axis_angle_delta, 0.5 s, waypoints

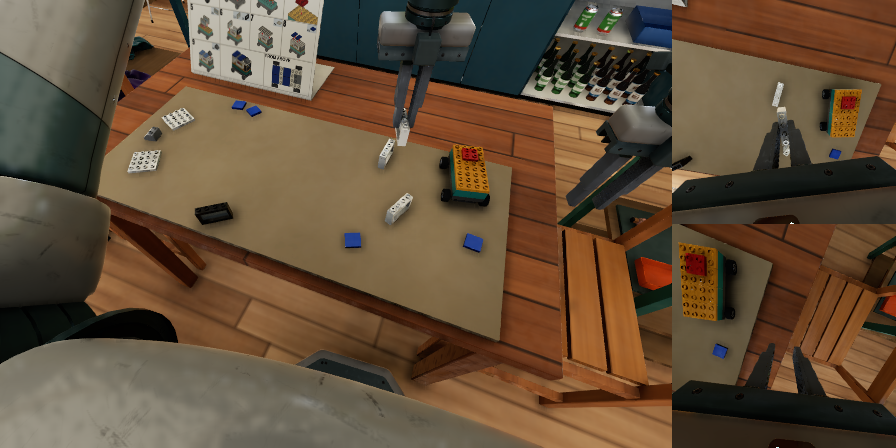R 543 -323 114, 0 0 -100, 11 -99 0, 34. L 602 20 167, -1 0 -100, 25 -97 -1, 14. Base. Camera 123 18 514, 52 15 -84, 27 -96 0

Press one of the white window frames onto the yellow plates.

right position: 0.0 0.0 0.0; rotation: 0.99 -0.09 0.07 0.1
left position: 1.3 -13.4 -4.4; rotation: -0.02 -0.07 -1.00 7.9; gripper: 0.0
base: 0.0 0.0 0.0
